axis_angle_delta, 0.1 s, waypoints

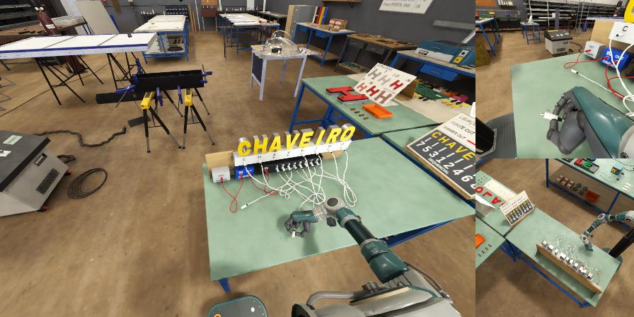R 330 -313 43, -42 39 -82, 67 74 0, 1, tips 17 34 106, 19 56 108, 7 45 64, -10 42 58, -22 41 52. Base. Head -11 46. Camera 131 -22 795, 68 -14 -72, -20 -98 0

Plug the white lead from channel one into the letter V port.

position: 0.9 -0.3 1.7; rotation: -0.05 0.10 -0.99 6.8; gripper: 0.0; thumb: 0.0 0.3 -0.2; index: 0.0 -0.4 -0.2; middle: 0.0 -0.1 0.0; ring: 0.0 0.0 0.0; little: 0.1 0.0 0.0
base: 0.0 0.0 0.1
head: 0.9 0.3
